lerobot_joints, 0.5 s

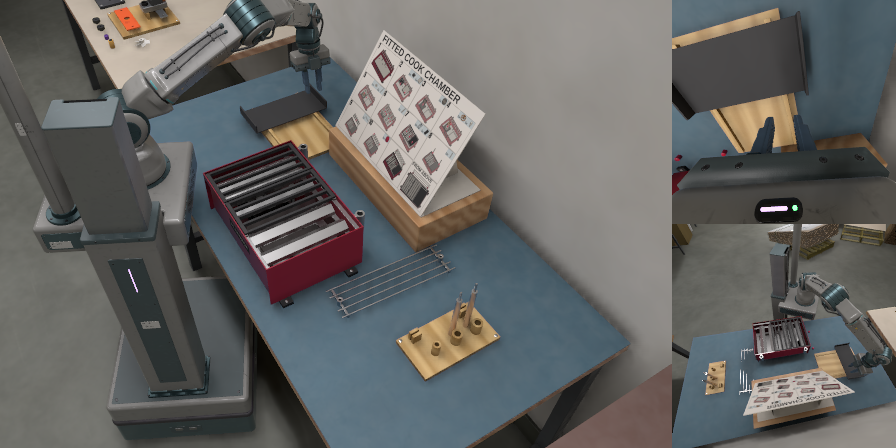R joints 69 60 41 76 -49 67 -37, 454 -465 121, -16 -6 -99, 33 -95 1, 27. Torso joints 542. Base. Camera -1153 -424 1252, 67 -5 -74, -7 -100 0
{"j1.pos": 69.4, "j2.pos": 60.3, "j3.pos": 41.3, "j4.pos": 75.8, "j5.pos": -49.0, "j6.pos": 66.6, "j7.pos": -37.0, "grip.pos": 25, "t1.pos": 542.3, "forward.pos": 0.0, "left.pos": 0.0, "turn_left.pos": 0.0}

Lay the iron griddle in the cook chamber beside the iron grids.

{"j1.pos": 59.6, "j2.pos": 70.7, "j3.pos": 39.9, "j4.pos": 56.4, "j5.pos": -50.0, "j6.pos": 71.2, "j7.pos": -46.2, "grip.pos": 25, "t1.pos": 542.3, "forward.pos": 0.2, "left.pos": 0.0, "turn_left.pos": 0.0}
